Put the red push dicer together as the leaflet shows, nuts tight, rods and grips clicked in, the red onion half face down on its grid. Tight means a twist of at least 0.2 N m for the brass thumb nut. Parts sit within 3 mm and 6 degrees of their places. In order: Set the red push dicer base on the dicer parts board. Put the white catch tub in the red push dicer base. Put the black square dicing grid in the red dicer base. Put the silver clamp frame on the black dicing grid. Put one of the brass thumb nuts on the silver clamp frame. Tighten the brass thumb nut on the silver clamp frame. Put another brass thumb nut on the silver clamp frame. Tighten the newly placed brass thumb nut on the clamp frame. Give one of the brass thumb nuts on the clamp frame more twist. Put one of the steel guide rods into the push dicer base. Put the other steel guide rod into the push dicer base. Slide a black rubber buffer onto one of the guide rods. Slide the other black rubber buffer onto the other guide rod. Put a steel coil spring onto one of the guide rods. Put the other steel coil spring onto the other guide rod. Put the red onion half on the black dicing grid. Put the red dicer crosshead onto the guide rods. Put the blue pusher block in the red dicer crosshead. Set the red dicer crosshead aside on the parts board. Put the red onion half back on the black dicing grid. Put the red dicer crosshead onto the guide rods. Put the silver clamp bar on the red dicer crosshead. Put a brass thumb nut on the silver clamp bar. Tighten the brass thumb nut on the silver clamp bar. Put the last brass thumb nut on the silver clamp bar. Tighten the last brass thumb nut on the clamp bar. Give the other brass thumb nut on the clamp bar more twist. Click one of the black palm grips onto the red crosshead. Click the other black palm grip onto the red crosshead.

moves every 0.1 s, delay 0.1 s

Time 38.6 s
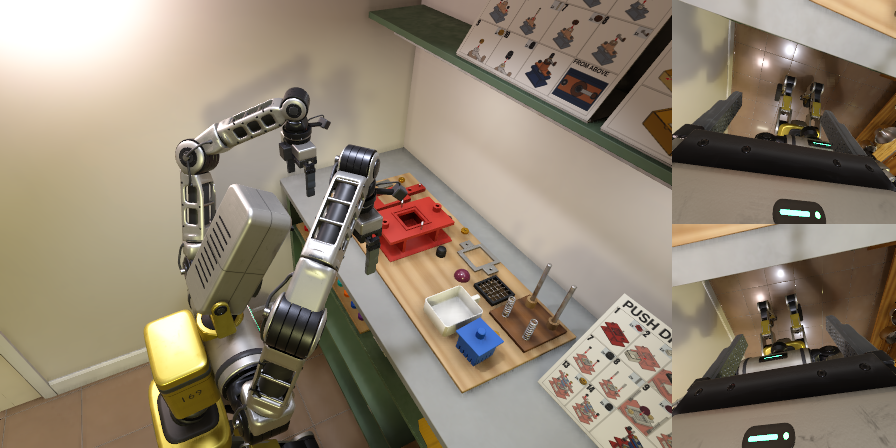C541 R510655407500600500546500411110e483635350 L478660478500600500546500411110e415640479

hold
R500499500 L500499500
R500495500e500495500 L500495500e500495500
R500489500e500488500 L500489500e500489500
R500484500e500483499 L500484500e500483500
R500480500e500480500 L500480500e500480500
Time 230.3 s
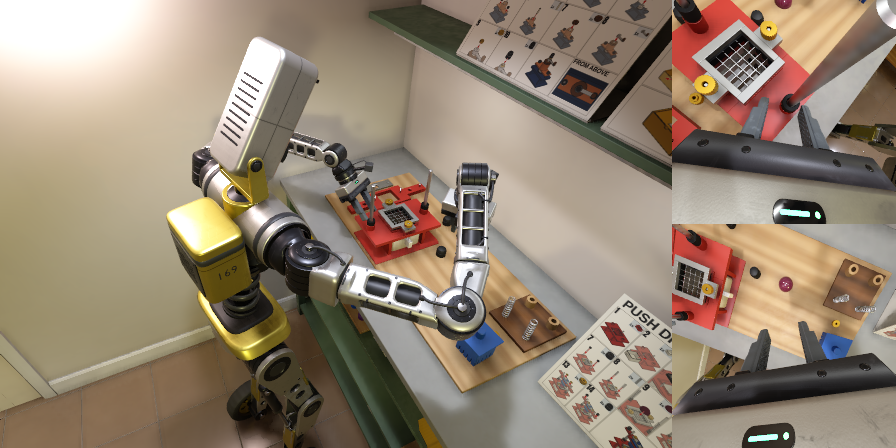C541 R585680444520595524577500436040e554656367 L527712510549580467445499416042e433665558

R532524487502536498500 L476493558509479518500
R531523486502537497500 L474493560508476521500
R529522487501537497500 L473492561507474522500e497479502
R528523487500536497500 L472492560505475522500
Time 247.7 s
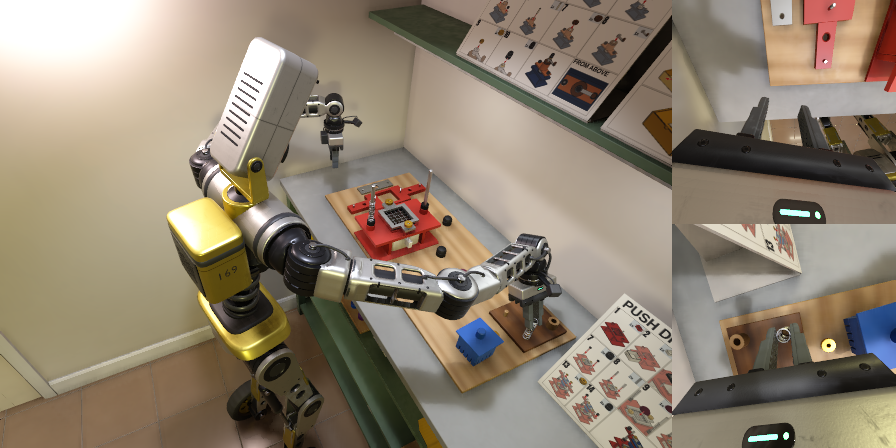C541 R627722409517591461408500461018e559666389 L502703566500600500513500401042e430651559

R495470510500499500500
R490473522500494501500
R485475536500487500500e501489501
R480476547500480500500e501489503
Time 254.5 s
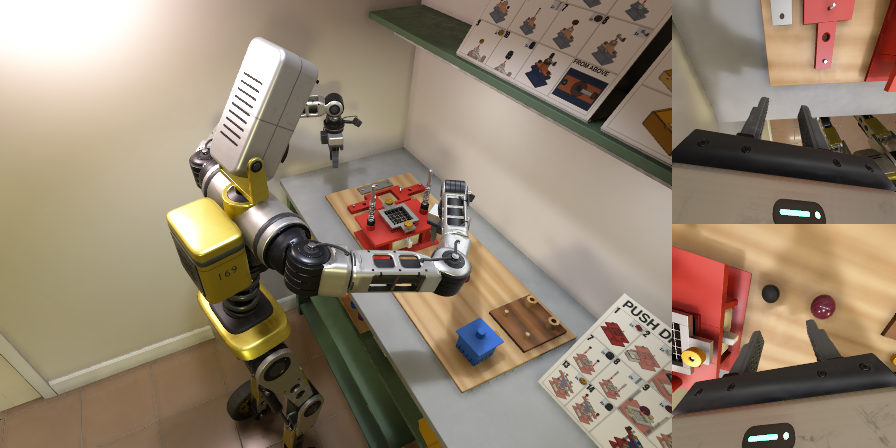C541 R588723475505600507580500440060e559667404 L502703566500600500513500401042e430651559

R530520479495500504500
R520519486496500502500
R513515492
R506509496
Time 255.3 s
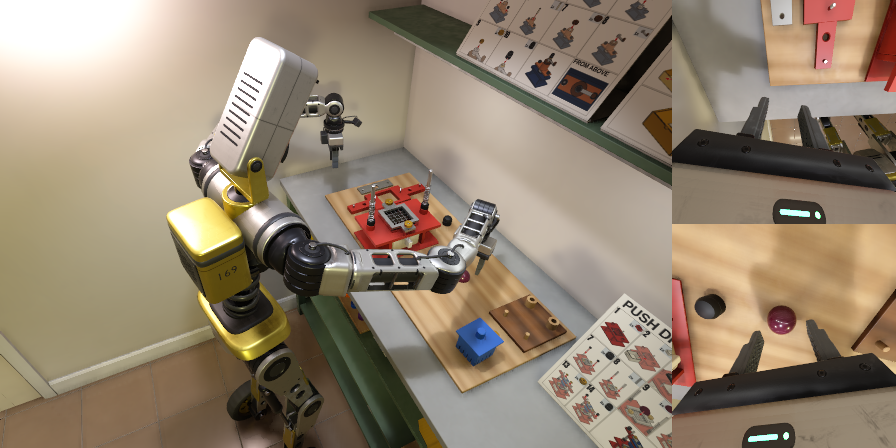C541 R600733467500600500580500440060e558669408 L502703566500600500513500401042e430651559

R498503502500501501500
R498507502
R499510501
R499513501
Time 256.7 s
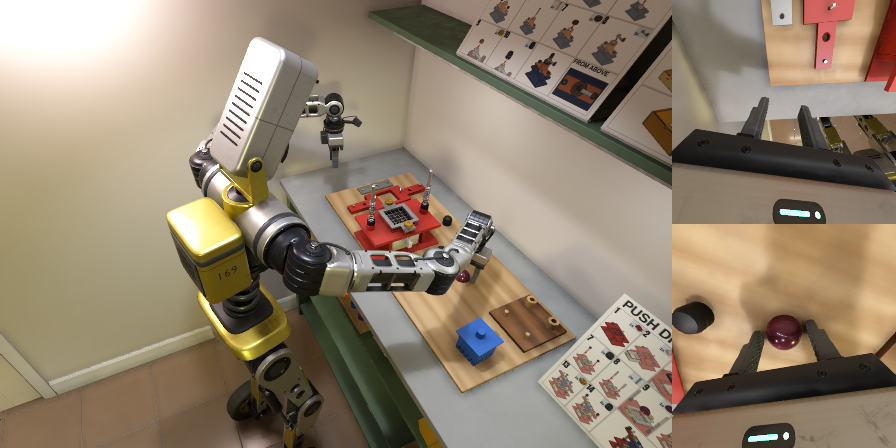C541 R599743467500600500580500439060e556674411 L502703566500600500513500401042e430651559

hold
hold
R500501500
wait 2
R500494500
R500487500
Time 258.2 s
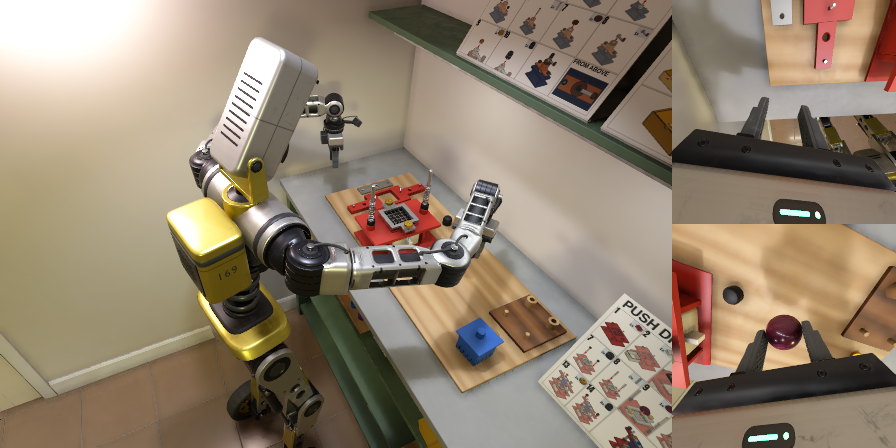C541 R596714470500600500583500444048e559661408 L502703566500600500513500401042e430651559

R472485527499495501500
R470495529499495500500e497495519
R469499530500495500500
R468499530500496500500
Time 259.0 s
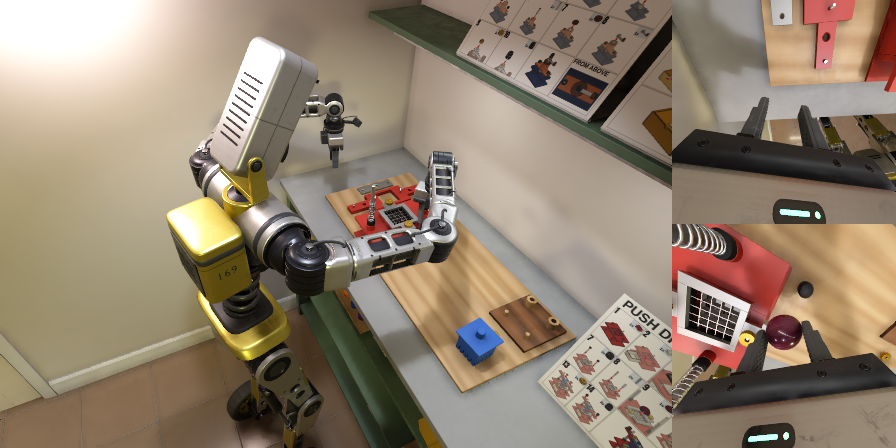C541 R570710495500600499590500456048e555660425 L502703566500600500513500401042e430651559

R469499529501496501500
R470500528501497501500e488498524
R474503525500497500500e487498524
R479504521e488499520
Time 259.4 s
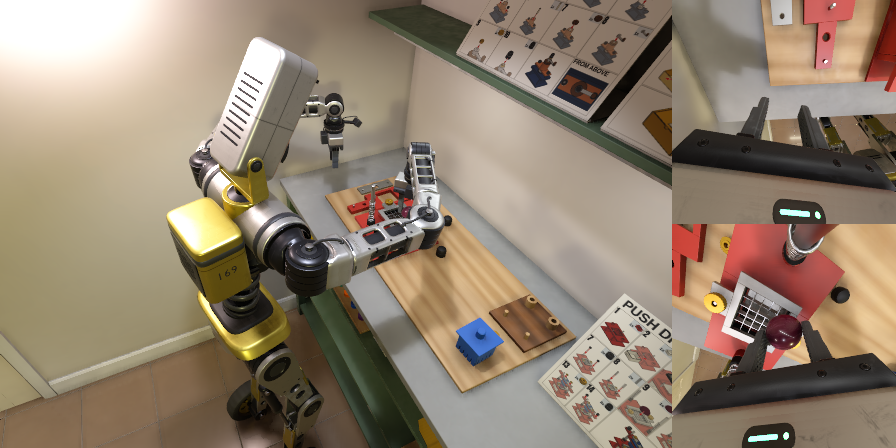C541 R557711507500600499592500461048e549660436 L502703566500600500513500401042e430651559

R486509514
R492511508
R497508503
hold
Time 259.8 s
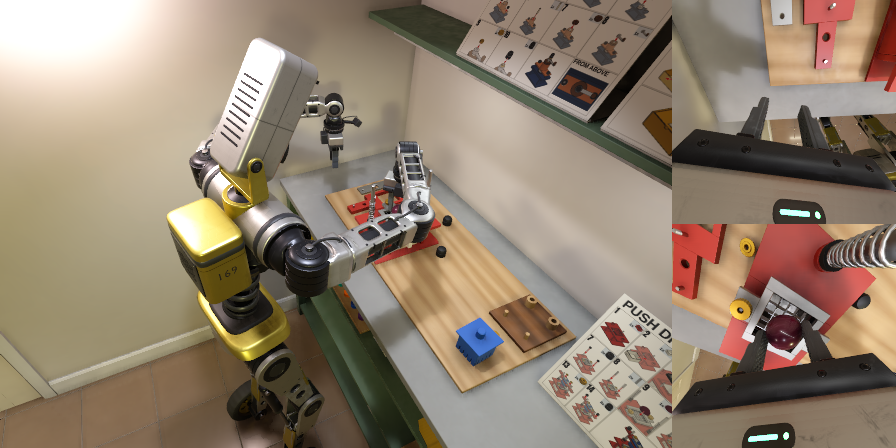C541 R553714511500600499592500461048e547661440 L502703566500600500513500401042e430651559

hold
R500500500500499500500
hold
hold
R499503499
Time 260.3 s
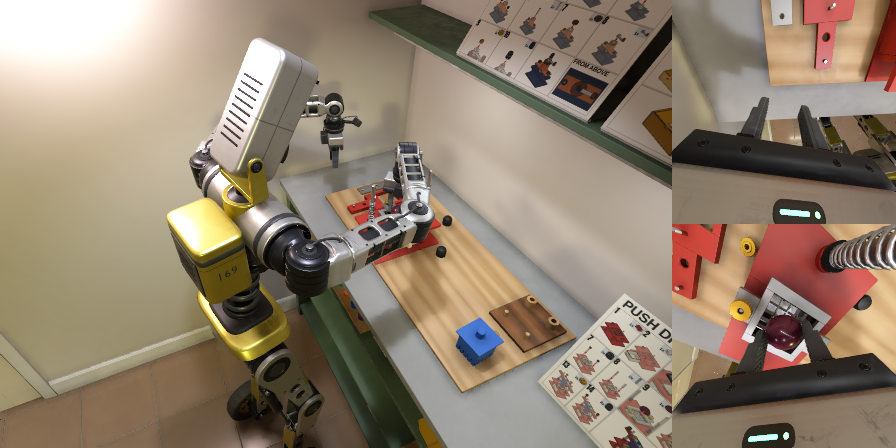C541 R553714511500600499593500462048e547661440 L502703566500600500513500401042e430651559

R499507499
R499509499
R500508500
R500507500
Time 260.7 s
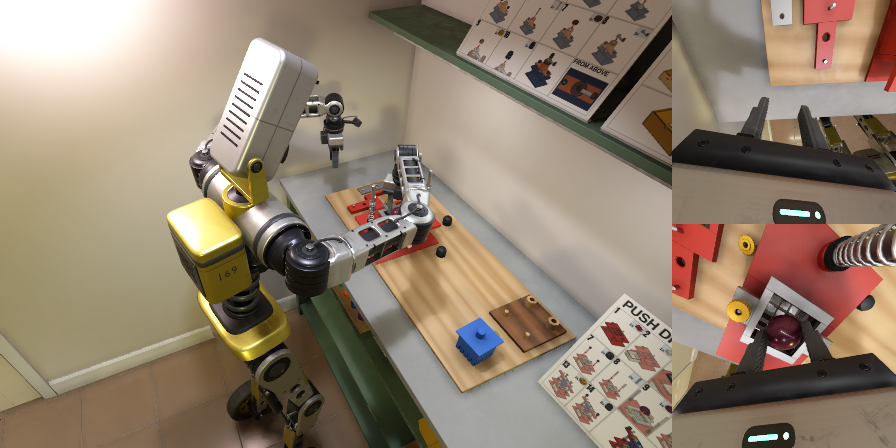C541 R553717511500600499593500462048e547663440 L502703566500600500513500401042e430651559

R500505500
hold
R500501500
hold
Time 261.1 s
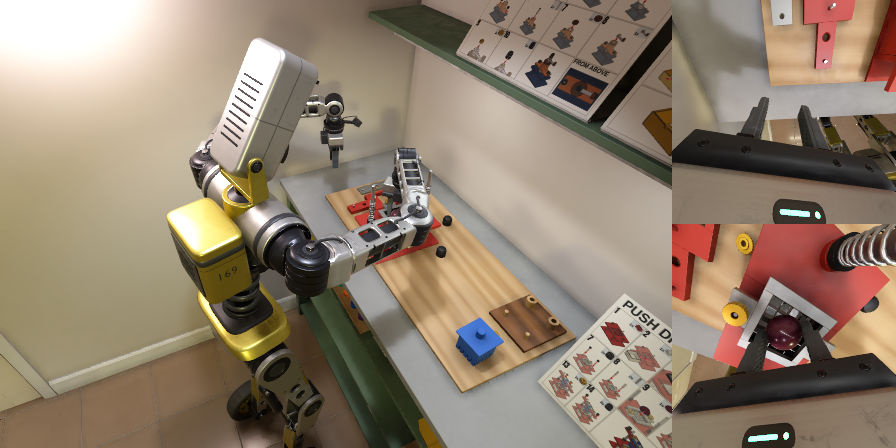C541 R553719511500600499593500462048e546664440 L502703566500600500513500401042e430651559

hold
hold
R500500500500500500506
hold
hold
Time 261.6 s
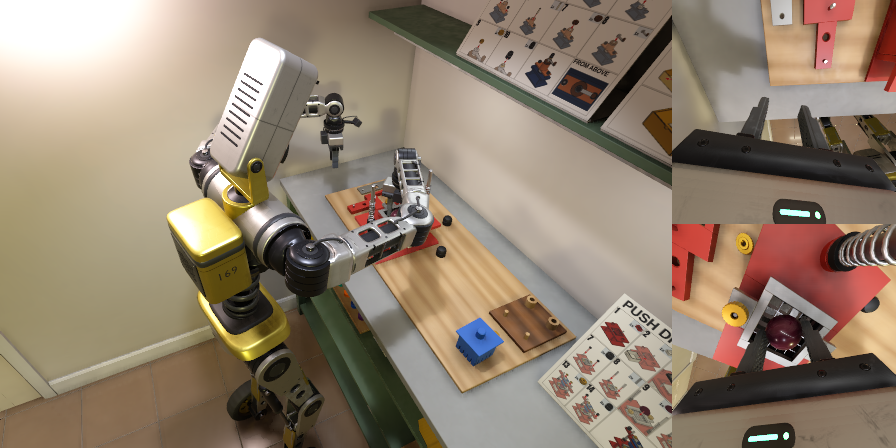C541 R553719511500600499593500462054e546664440 L502703566500600500513500401042e430651559

hold
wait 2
R500489500
R501479497
R504477487
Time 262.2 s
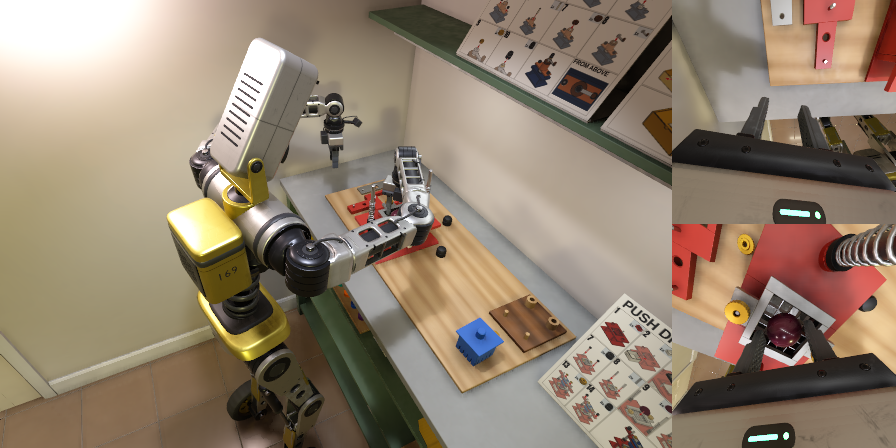C541 R553715511500600500593500462054e547662439 L502703566500600500513500401042e430651559

R508482474
R513482462
R516481453500501500500e522491455
R517480449
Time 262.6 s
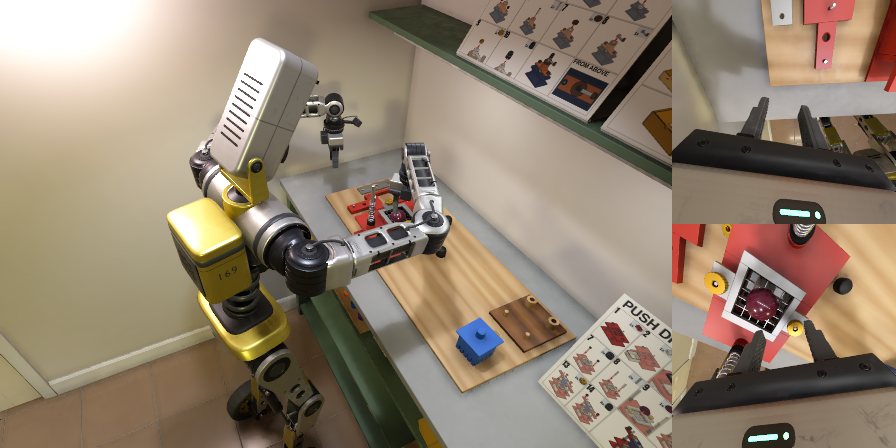C541 R558706496500600500592500462054e555659424 L502703566500600499513499401042e430651559

R517480446
R518481446
R518481445
R518480446500500500500
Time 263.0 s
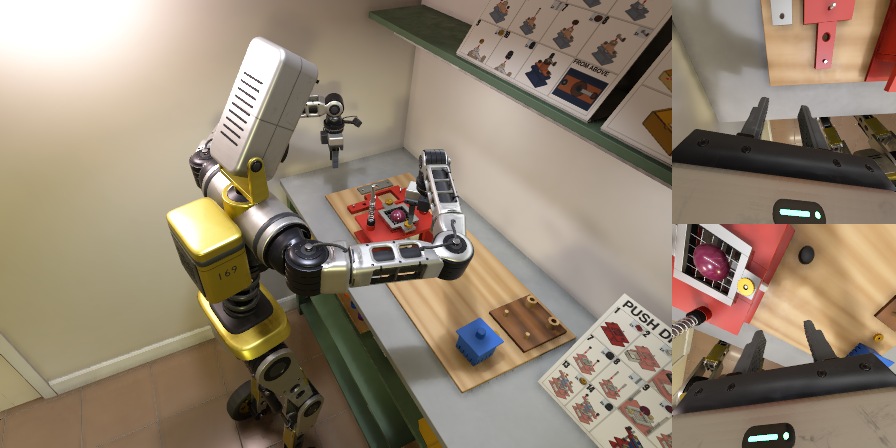C541 R565698472500600500592500461054e560657402 L502703566500600499513499401042e430651559

R517481447
R516483452
R514485459e496492465
R510489468
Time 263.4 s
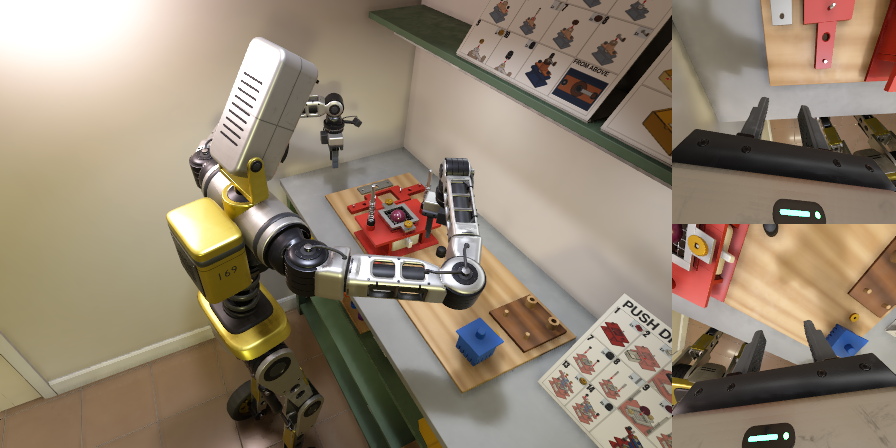C541 R572690452500600501592500461054e559654383 L502703566500600499513499401042e430651559

R507492478
R504496489
hold
hold
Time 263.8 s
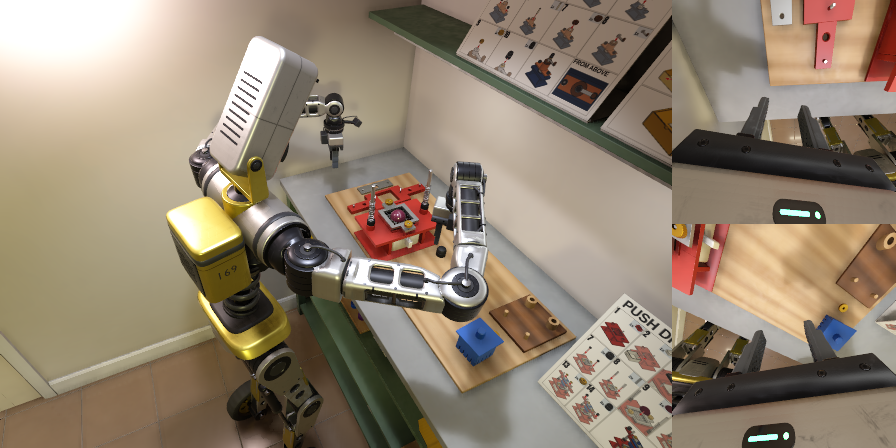C541 R574688446500600500592500461054e558653378 L502703566500600500513500401042e430651559

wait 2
B500500499
B500500489
B500500473
R501501498500501500500 L501500499 B500500455
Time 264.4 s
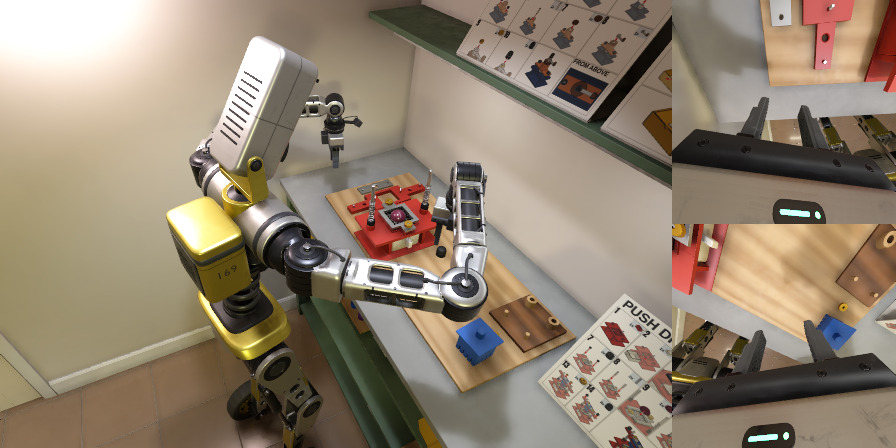C541 R574688443500600500591500459054e556653374 L504703565500600499511499401042e434651560

L502500498 B500500444
R500500498 B500500440
B500500445
B500500457
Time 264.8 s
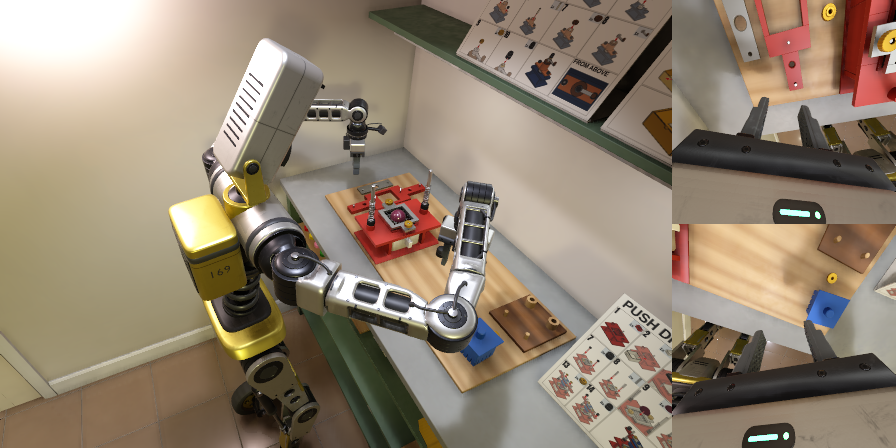C541 R574688420500600500583500444054e544653355 L526703552500600500494500400042e456651559

R500500501 B500500475
L499500502
R500500502
hold
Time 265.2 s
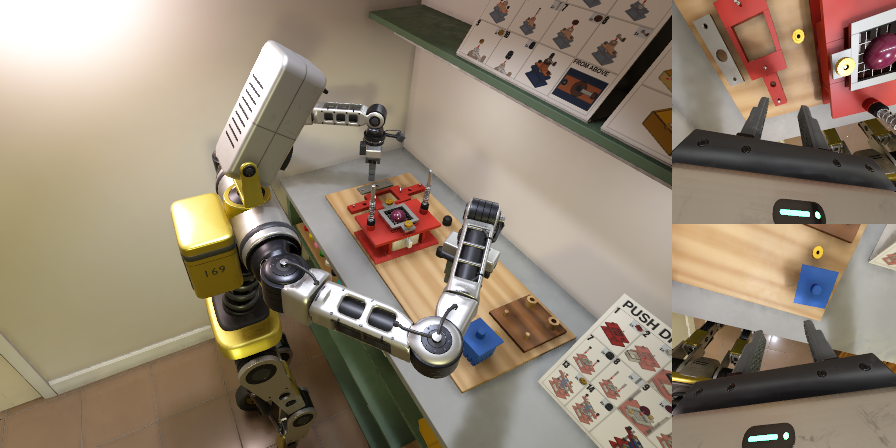C541 R573688412500600500579500439054e541653351 L533703547500600500488500401042e462651558

hold
hold
L506508505500496499540
L512517510500492497540
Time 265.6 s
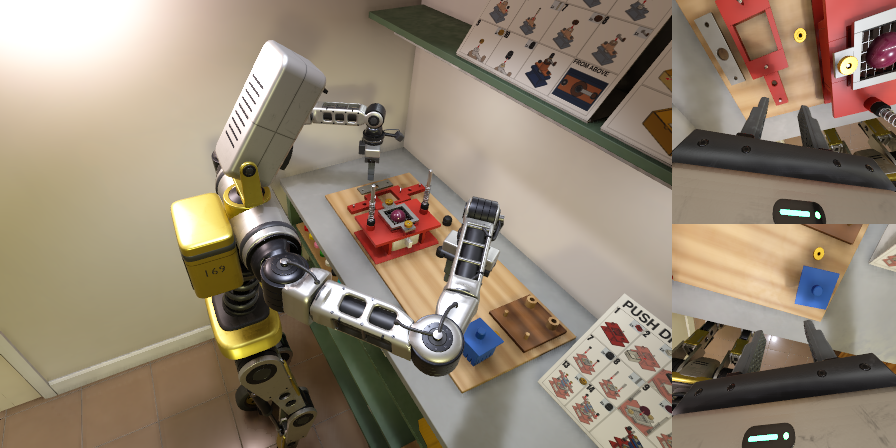C541 R573688413500600500579500439054e541653351 L533703548500600500488500401042e462651558

L519526515500486495540
L524531518500481492521
L527536521501477491500
L527537522502475490500
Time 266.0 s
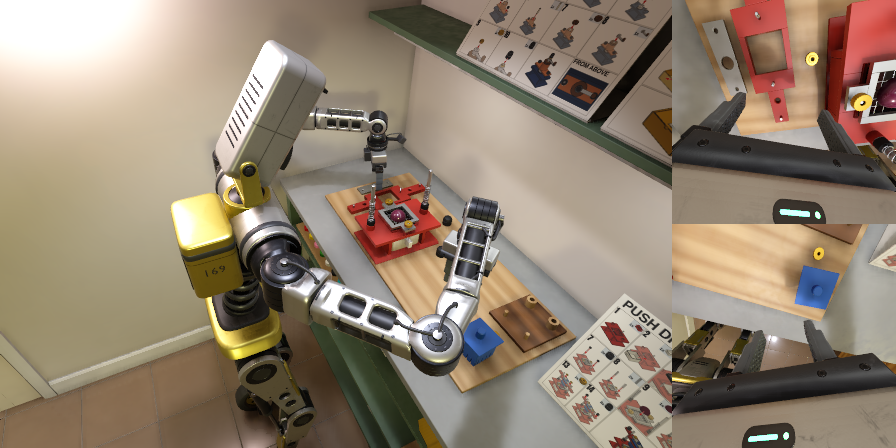C541 R573688413500600500579500439054e541653351 L542715554509600500512499401102e466658556

L525535520503478491500
L521530517503483493500
L514524512502489496500
L508518507501495498500
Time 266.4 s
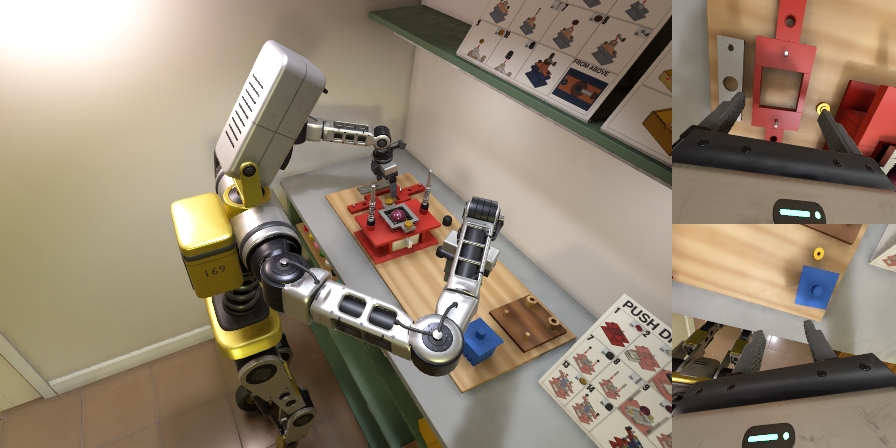C541 R573688413500600500579500439054e541653351 L551730562518598508540500408102e471664553

L504510503
hold
hold
hold
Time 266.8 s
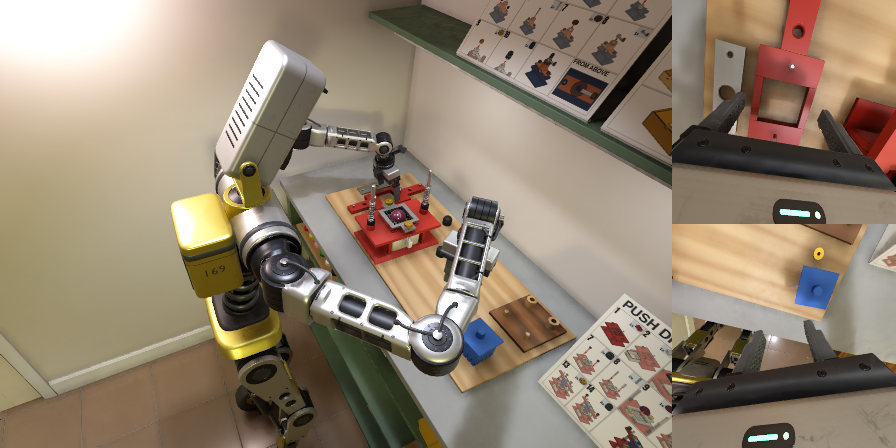C541 R573688413500600500579500439054e541653351 L553733564519598509542500409102e472666552

L500505501e500497500
L499510501e501501499
L499512500
L500513500
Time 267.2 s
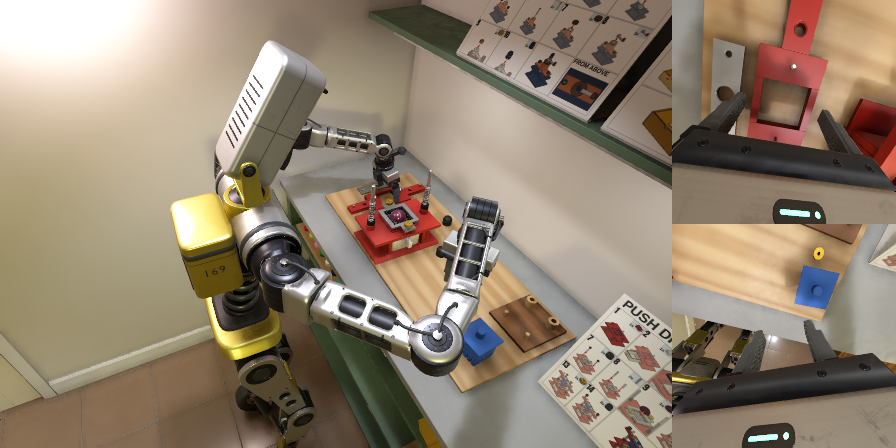C541 R573688413500600500579500439054e541653351 L553737564519598509542500409102e472666551

L500512500
L500510500
L500507500
L500505500
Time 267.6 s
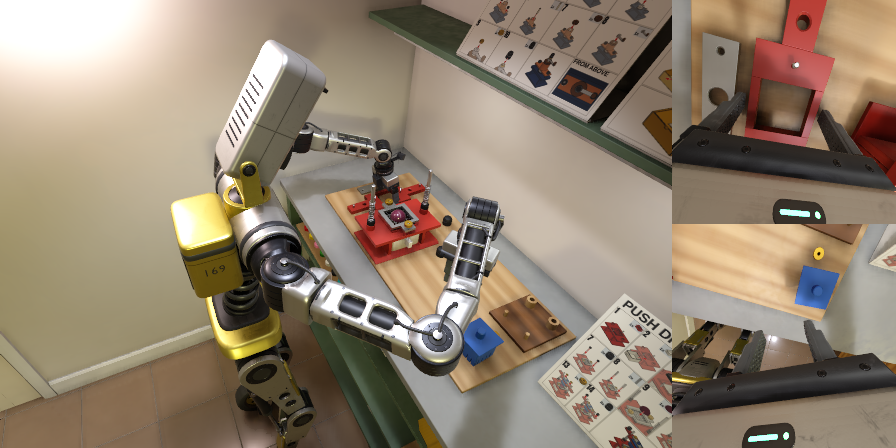C541 R573688413500600500579500439054e541653351 L553741564519598509542500409102e473669550

L500503500
hold
hold
hold
L500500500500500500460
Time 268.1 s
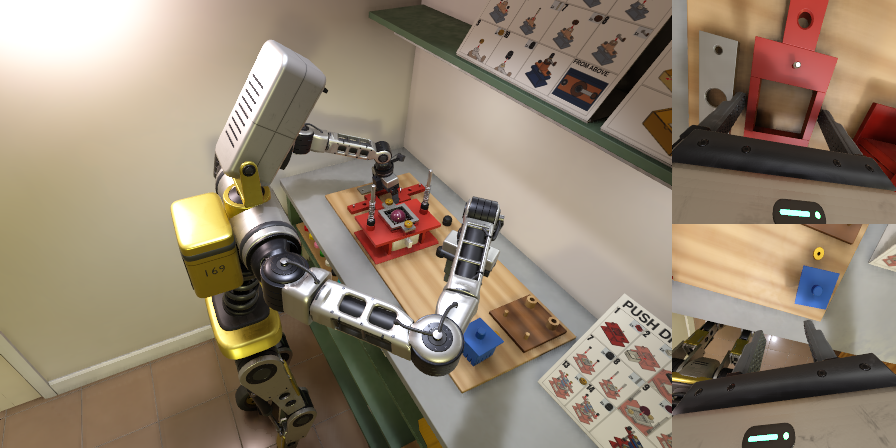C541 R573688413500600500579500439054e541653351 L553742564519598509542500409102e473669550

L500500500500500500460
L500500500500500500460
L500500500500499500490
L500496500500500500490
L500490500500500500490
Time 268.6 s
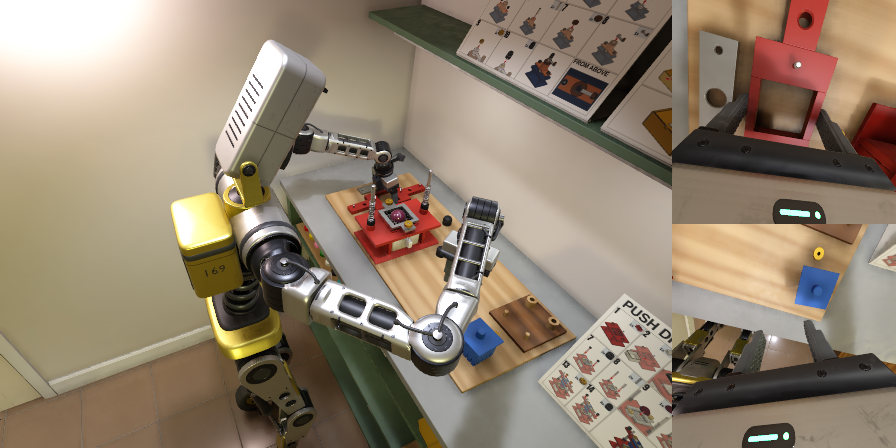C541 R573688413500600500579500439054e541653351 L552742564519598509542500409092e473669550

L500481500
L501472500
L500465500
L500460500
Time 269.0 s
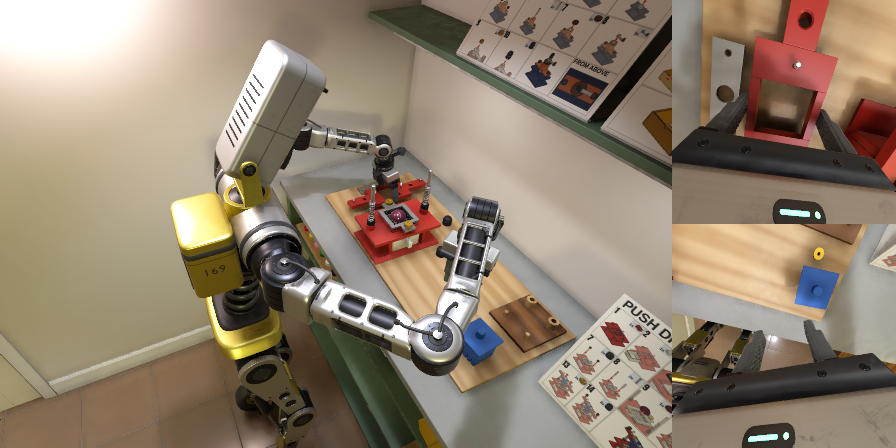C541 R573688413500600500579500439054e541653351 L552732564519598509542500409092e471665552

L500457499e497480505
L500455499e498479504
L499455497e496479504
L496456494501501500500e494480505
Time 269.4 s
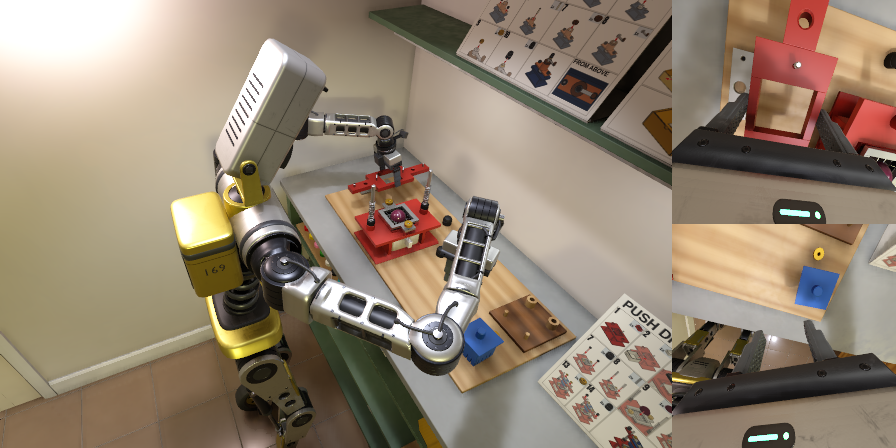C541 R573688413500600500579500439054e541653351 L552714563519598509542500409092e470656554

L493457488e490483505
L489460482500501500500e490484505
L485466477e487487506
L481473472e486488506
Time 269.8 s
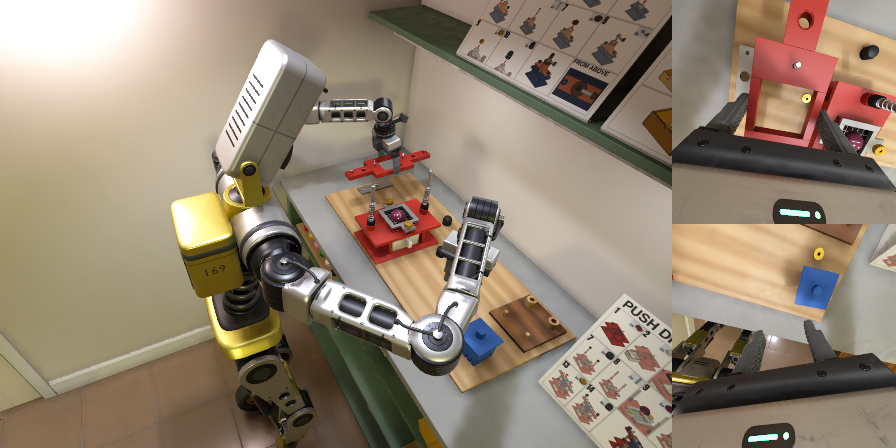C541 R573688413500600500579500439054e541653351 L548698556519598509541500409092e466650556

L481477467
L482481464500501500500
L488481462
L494481460499501500500
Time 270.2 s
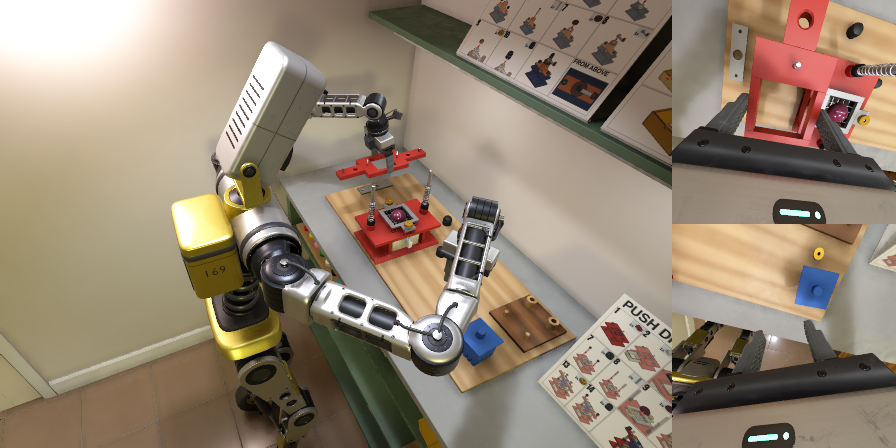C541 R573688413500600500579500439054e541653351 L541689542519598509541501409092e462646558

L502481460
L510481461500501500500
L516482463e526487484
L520483465500501500500e527486481
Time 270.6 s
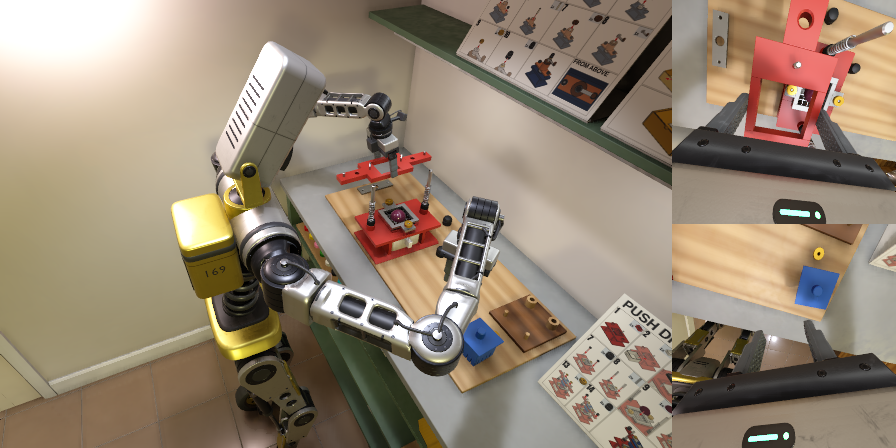C541 R573688413500600500579500439054e541653351 L544682525519598509540500408092e471642553

L520485469
L517488474
L514490479
L510495484
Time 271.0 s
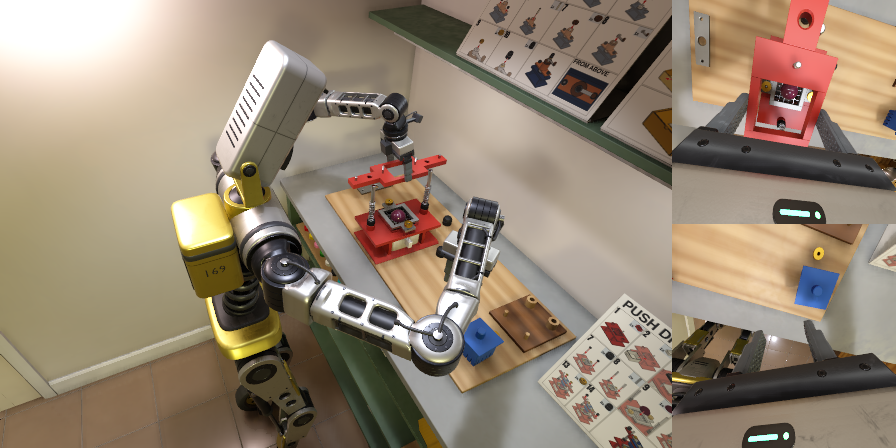C541 R573688413500600500579500439054e541653351 L552677514519598509539501408092e480638545

L506498490
L503499495
hold
hold
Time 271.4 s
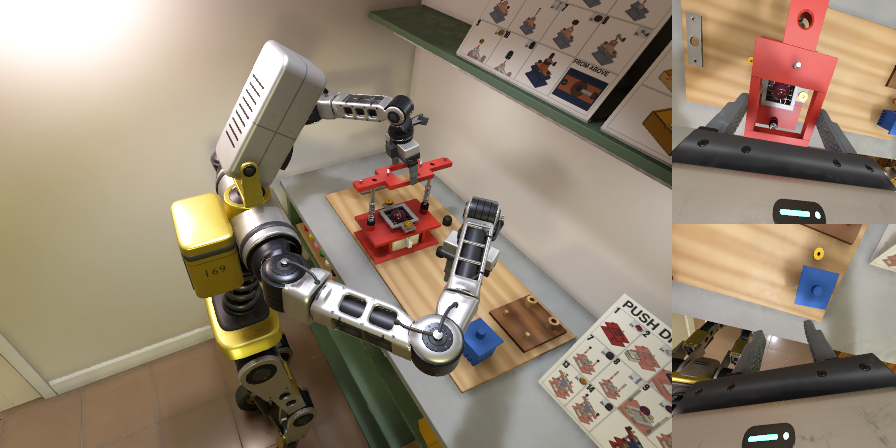C541 R573688413500600500579500439054e541653351 L554677511519598508539500408092e483638543

L499498500
hold
hold
L499498500
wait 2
L500497501
L500497501500501500500
L500499500
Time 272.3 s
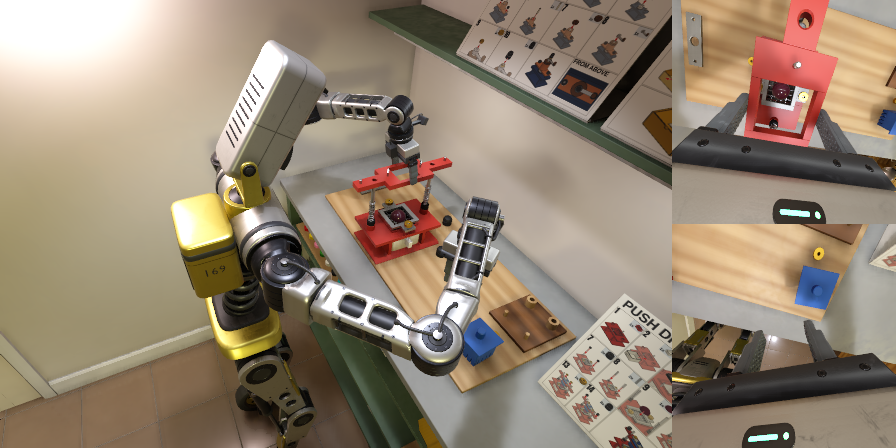C541 R573688413500600500579500439054e541653351 L554677511519598508539500408092e482638543

L500502500
L500505500
L499505500
L499505500
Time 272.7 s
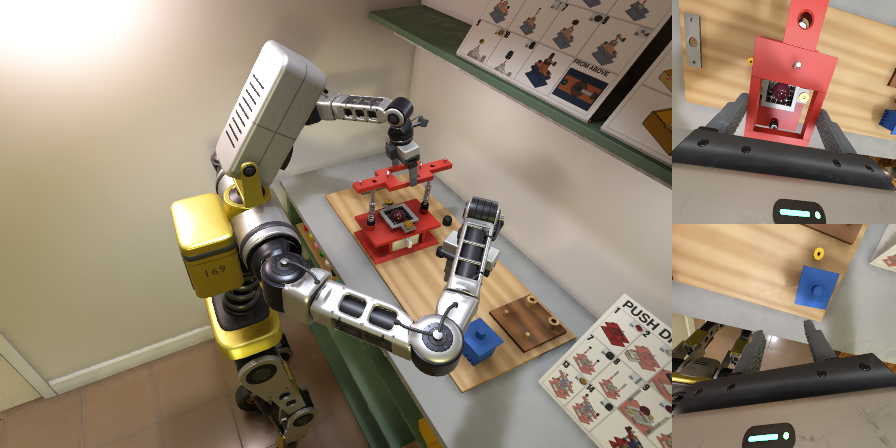C541 R573688413500600500579500439054e541653351 L554679511519598508538500408092e482640543

L500506500
hold
hold
hold
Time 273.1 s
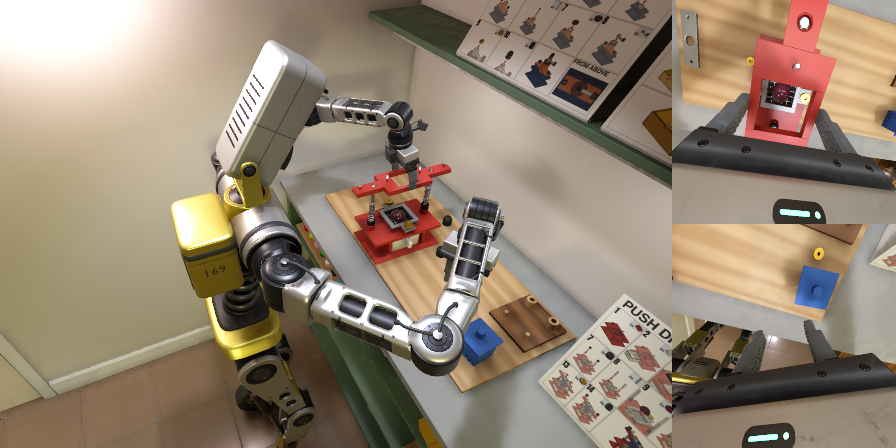C541 R573688413500600500579500439054e541653351 L554682511519598508539500408092e482641544

hold
L499507499
L499515499
L500520500
L500518500
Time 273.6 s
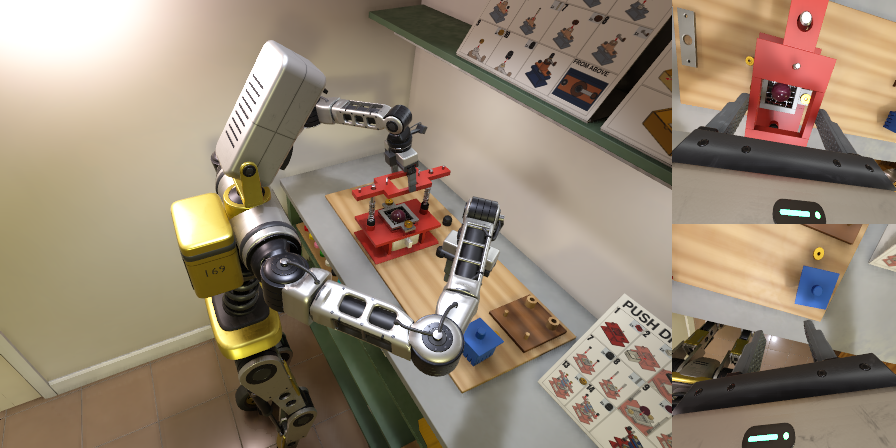C541 R573688413500600500579500439054e541653351 L554686511519598508538500408092e482644544

L499514500e499506502
L499510500e498502502
L500505499e499502501
L500503499e500501500
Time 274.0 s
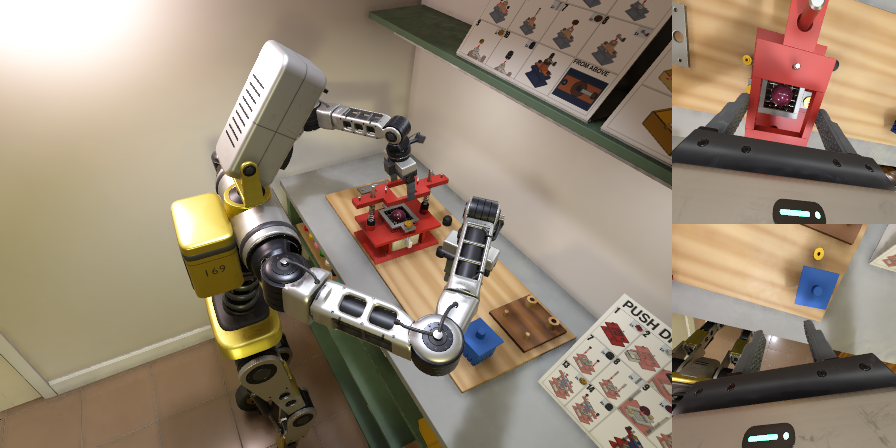C541 R573688413500600500579500439054e541653351 L554692512519598508539500408092e482646545

L500504499500500500500e500501500
Le500501500
hold
hold
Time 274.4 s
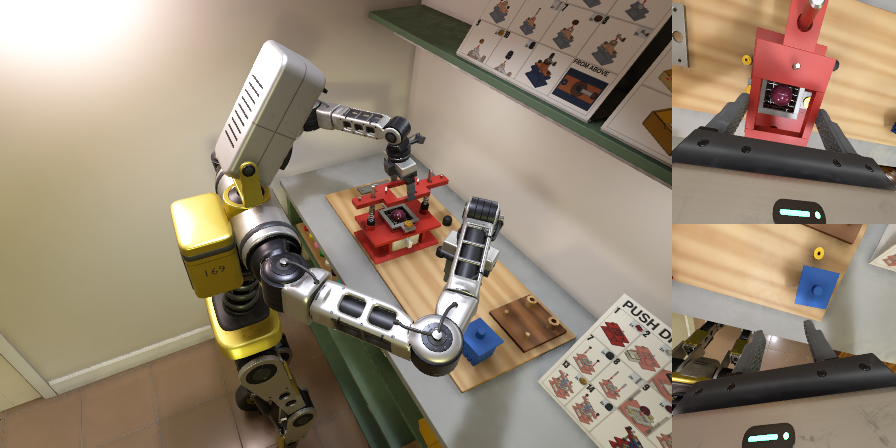C541 R573688413500600500579500439054e541653351 L554692511519598508539500408092e482645545

L500493500
L499482500
L500469500
L500465499
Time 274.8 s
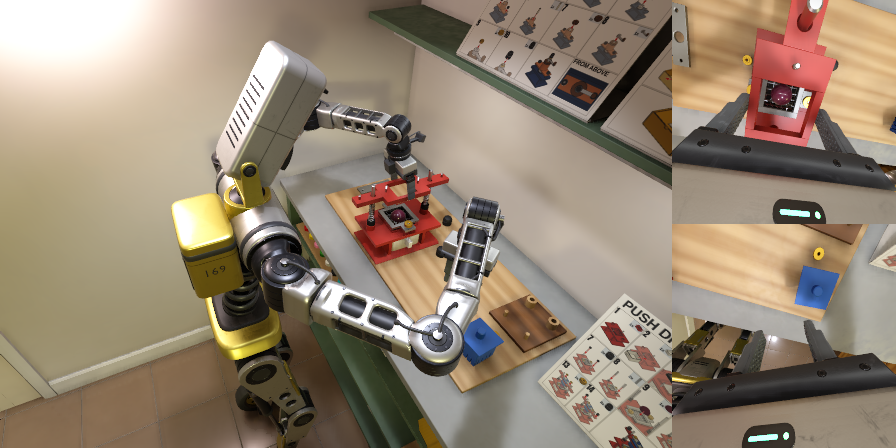C541 R573688413500600500579500439054e541653351 L554688512519598508539500408092e482643544

L500470499
L499478500
L499487500
hold
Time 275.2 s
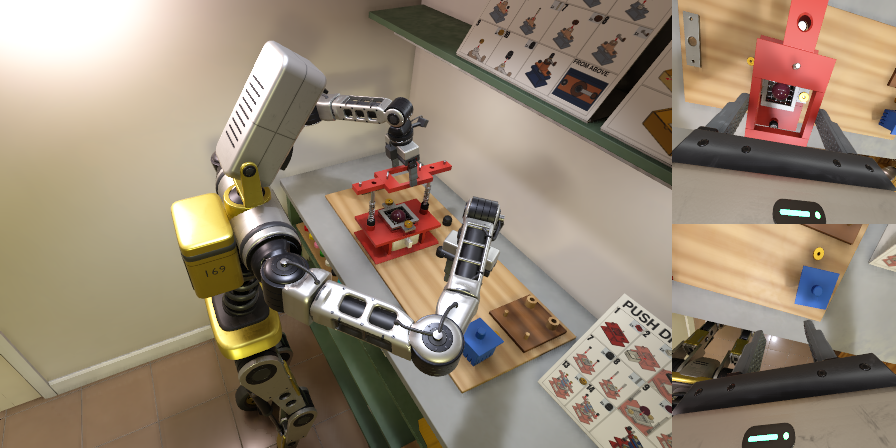C541 R573688413500600500579500439054e541653351 L554677511519598508539500408092e482639543

L500498499
hold
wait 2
L500496500
L501494500
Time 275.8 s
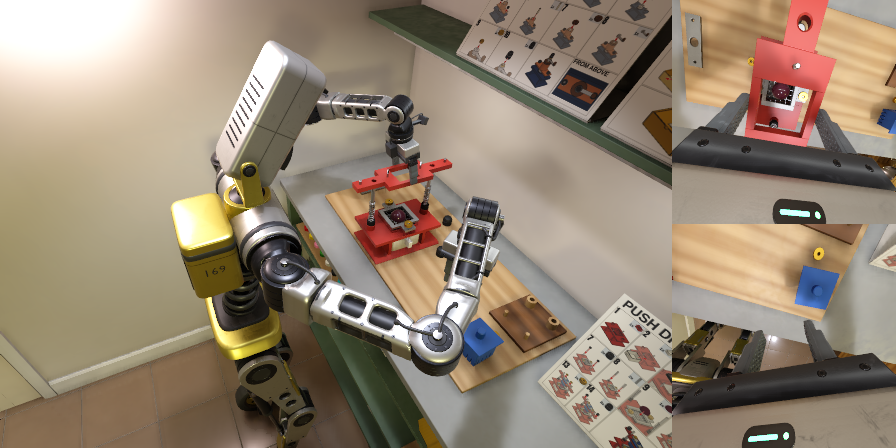C541 R573688413500600500579500439054e541653351 L554677511519598508539500408092e483639543

L500497500500499500500
L500501499
L499504500
L500505500e498501502
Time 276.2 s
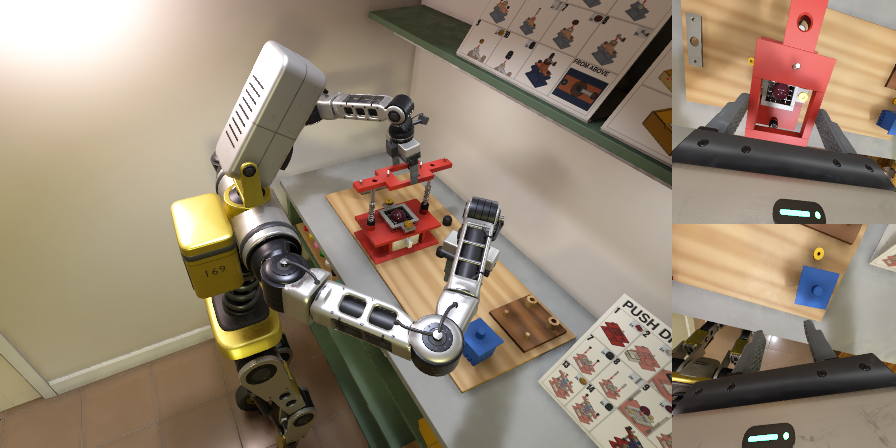C541 R573688413500600500579500439054e541653351 L554678511519598508539500408092e483639543

L500506500e499500501
L500506500e499501501
L500505500
L500499500500500499500
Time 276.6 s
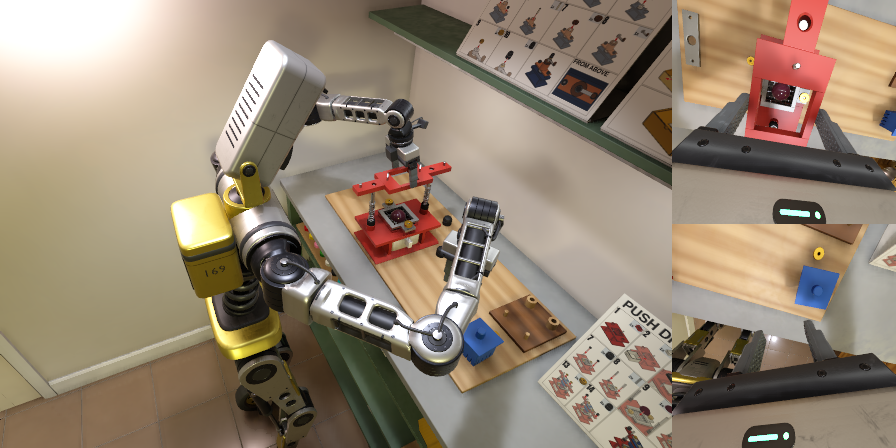C541 R573688413500600500579500439054e541653351 L554681511518598508539500408092e482640543

hold
hold
L500507500
L500515500
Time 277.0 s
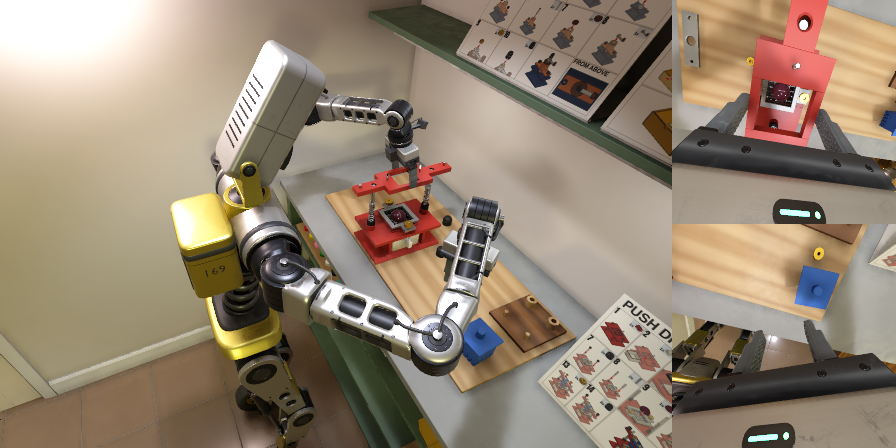C541 R573688413500600500579500439054e541653351 L554682511519598508539500408092e482640544

L500520500
L500518499
L500515499
L500510500
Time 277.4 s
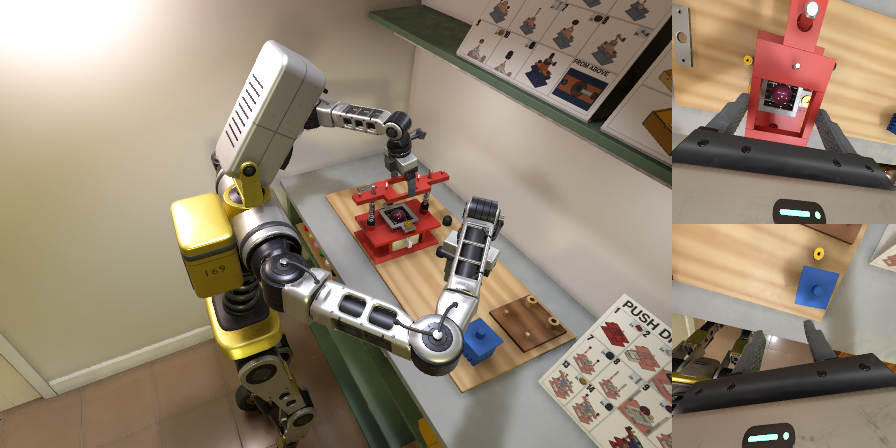C541 R573688413500600500579500439054e541653351 L554690511519598508539500408092e482645545

L500506500
L500503500
hold
hold
L501501500500500500514
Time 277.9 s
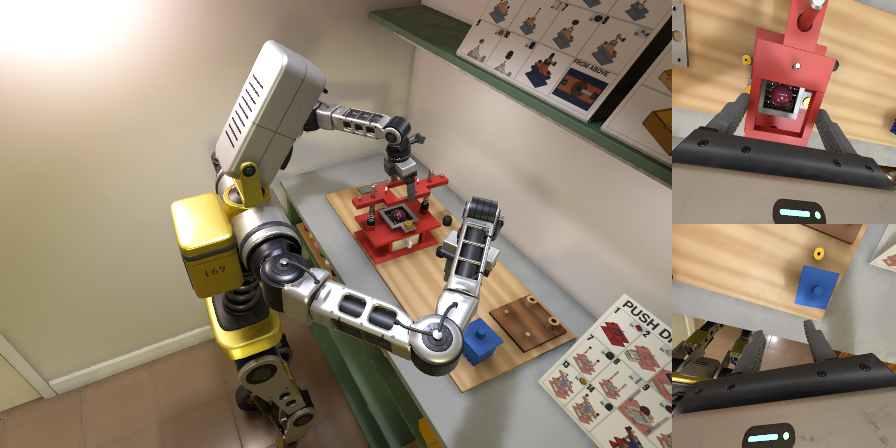C541 R573688413500600500579500439054e541653351 L554692511519598508539500408092e482646545

L501501500500500500512
hold
L499501499
hold
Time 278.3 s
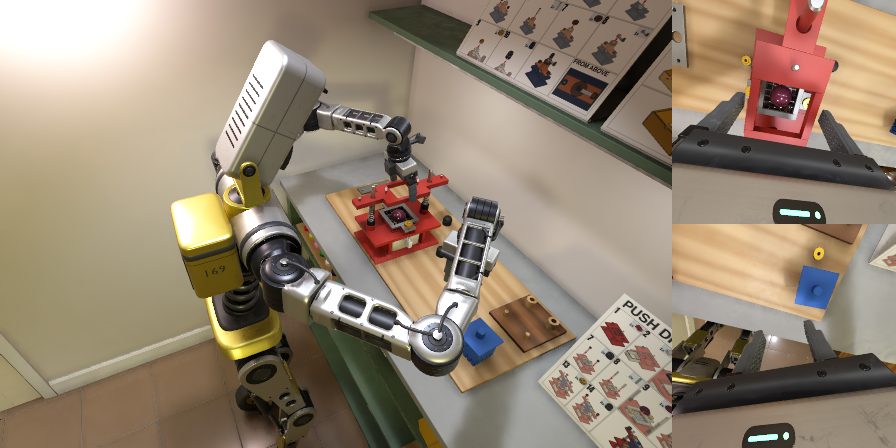C541 R573688413500600500579500439054e541653351 L554692511519598508539500408104e482646545

hold
hold
R507509496502509498488 L496494507
R515519493505519496500 L492488516500501499500
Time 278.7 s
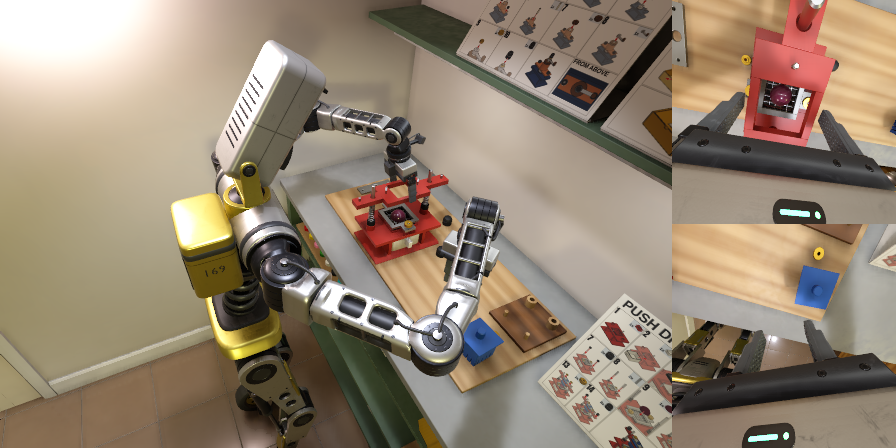C541 R574690412501600501576500435042e540654350 L553692512519598508539500408104e482646545

R519525490506526494500 L487488528501506496500e475495519
R520525490506531492500 L480492543503511493500e460498528
R519524491505533490500 L473495556504516490500
R518523492504533489500 L470497561505520488500
